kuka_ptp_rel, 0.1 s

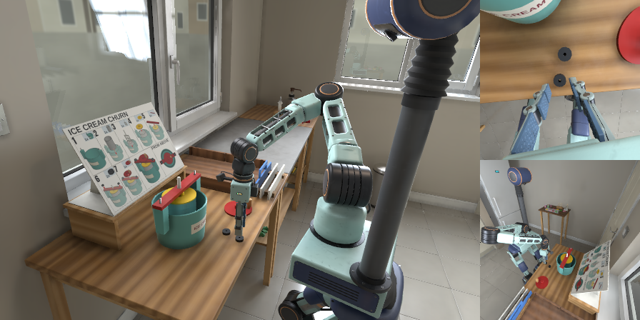R joints 68 64 82 139 -77 66 -133, 344 -6 66, 0 0 -100, 34 -94 0, 40. Torso joints 313. Base. Camera -73 742 687, 46 -79 -40, -86 -51 4

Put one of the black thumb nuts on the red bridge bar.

PTP_REL {A1 -0.37, A2 0.27, A3 -0.80, A4 -0.02, A5 -0.73, A6 -0.32, A7 0.30}
